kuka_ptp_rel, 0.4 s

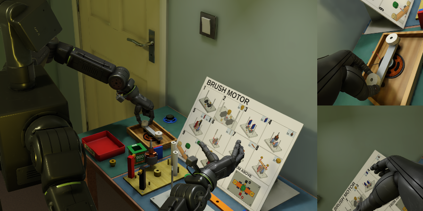R joints -6 53 -3 125 32 -6 117, 505 -220 250, 42 89 16, 90 -43 1, 81, tips 13 -10 103, 18 89 104, 3 90 105, -11 90 102, -24 88 86. L joints 96 68 -119 103 77 -32 16, 524 306 53, -2 1 -100, -90 43 2, 10, tips 12 -24 104, 13 -56 105, 5 -38 53, -8 -35 47, -18 -35 43. Torso joints 671. Base. Camera -98 -1059 884, 40 80 -45, 90 -45 0

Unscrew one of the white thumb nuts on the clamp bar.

R: PTP_REL {A1 0.06, A2 -0.03, A3 -0.24, A4 -0.23, A5 -0.28, A6 0.21, A7 0.16}
L: PTP_REL {A1 -6.76, A2 -6.79, A3 7.29, A4 4.62, A5 -19.97, A6 -30.67, A7 53.34}
L: GRIP(0.0)
SET_torso({t1 1.2})
